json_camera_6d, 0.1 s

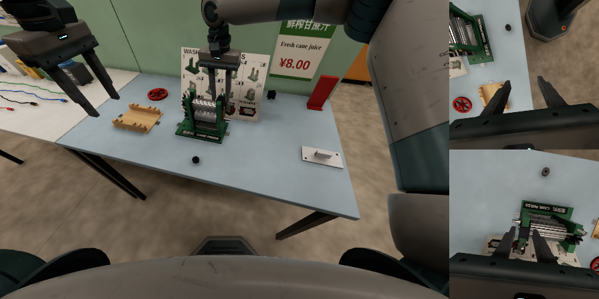R -16 -206 592, 0 61 79, -97 -20 16, 44. L -331 -127 409, 0 61 79, -26 77 -59, 69. Base. Head 0 52. Camera 1378, 0 -61 -80
{"right": {"position": [-0.016, -0.206, 0.592], "rotation": [-0.257, 0.767, -0.588, -0.966, -0.204, 0.157], "gripper": 0.044}, "left": {"position": [-0.331, -0.127, 0.409], "rotation": [0.966, 0.205, -0.156, -0.258, 0.767, -0.588], "gripper": 0.069}, "base": [0.000, 0.000, 0.000], "head": [-0.001, 0.916]}

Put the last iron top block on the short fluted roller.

{"right": {"position": [-0.016, -0.228, 0.564], "rotation": [-0.257, 0.768, -0.587, -0.966, -0.204, 0.156], "gripper": 0.044}, "left": {"position": [-0.331, -0.127, 0.408], "rotation": [0.966, 0.205, -0.156, -0.258, 0.767, -0.588], "gripper": 0.069}, "base": [0.000, 0.000, 0.000], "head": [-0.001, 0.916]}
